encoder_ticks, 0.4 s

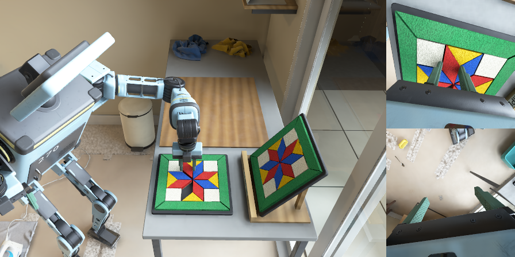R joints 149 72 -77 129 -57 113 -103, 332 -317 251, 0 0 -100, 20 98 0, 110. L joints 107 43 -72 99 80 -99 -7, 538 235 33, 0 0 -100, 87 49 0, 39. Torso joints 328. Base. Camera 977 -474 988, -38 64 -67, 86 51 0
3741,2864,1171,3518,1395,3328,872,110,3263,2541,1230,3174,2955,922,1965,39,328,0,0,2048

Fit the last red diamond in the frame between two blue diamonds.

3741,2864,1171,3518,1395,3328,872,110,3263,2541,1230,3174,2955,922,1965,54,328,0,0,2048
